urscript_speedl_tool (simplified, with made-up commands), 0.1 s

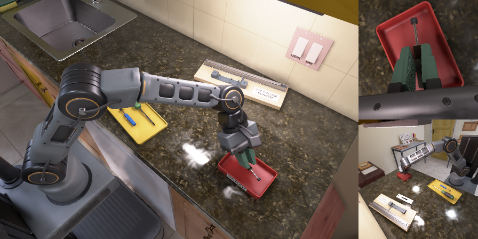R 169 618 311, 34 76 -55, -86 2 -51, 12. Base. Camera 686, -2 80 59, 100 3 0

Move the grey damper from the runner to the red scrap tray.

speedl(in_tool([-0.060, -0.005, 0.069, 0.00, 0.00, 0.00]), a=5)
rq_move(233)
set_base([0.000, 0.000, 0.00])
